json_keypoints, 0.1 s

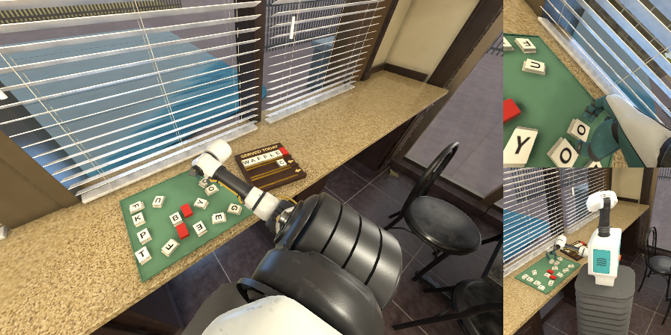R 507 -406 51, 0 0 -100, 100 -7 0, 41, tips 15 19 125, 24 75 125, 6 75 125, -10 40 66, -22 39 60. Base. Head -56 46. Camera 37 -72 676, 39 -58 -72, -83 -56 0
{"arm": {"points": [506.7, -405.7, 170.5, 476.6, -403.6, 50.5, 537.2, -408.0, 50.6], "thumb": [14.8, 18.8, 124.6], "index": [24.1, 74.6, 125.4], "middle": [6.2, 74.6, 125.3], "ring": [-9.7, 40.0, 66.1], "little": [-21.6, 39.0, 59.7]}, "base": [0.0, 0.0, 0.000], "head": [-0.978, 0.800]}

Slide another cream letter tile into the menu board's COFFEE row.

{"arm": {"points": [506.7, -407.4, 169.8, 476.4, -405.0, 49.8, 537.2, -409.5, 49.9], "thumb": [15.6, 19.4, 124.7], "index": [24.1, 75.2, 125.4], "middle": [6.2, 75.3, 125.3], "ring": [-9.7, 39.9, 66.1], "little": [-21.4, 38.9, 59.7]}, "base": [0.1, 0.0, 0.000], "head": [-0.975, 0.800]}
